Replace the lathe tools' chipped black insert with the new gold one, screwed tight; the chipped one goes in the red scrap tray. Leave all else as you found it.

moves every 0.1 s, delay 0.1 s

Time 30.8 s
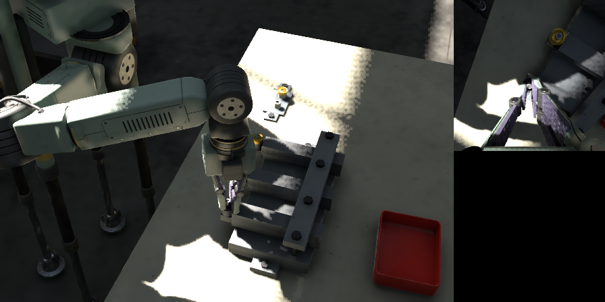C546 R504708417500600500596500529008e416667415

R503499502500441500500e502498500
R502499503500440500500
R502499503500440500500
R501499503500453500500
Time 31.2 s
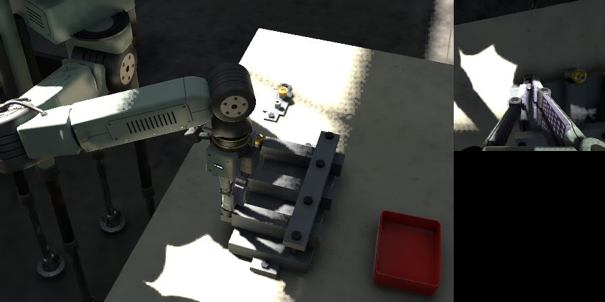C546 R505708418500600499537500593008e417668415

R501499501500478500500
R500500500500495500500
hold
hold
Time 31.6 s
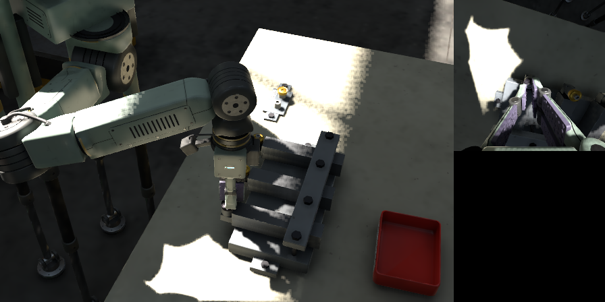C546 R505708419500600499507501600008e419672413

R500500500500500500510
R500500500500500500507
hold
hold
R500500500500510500500
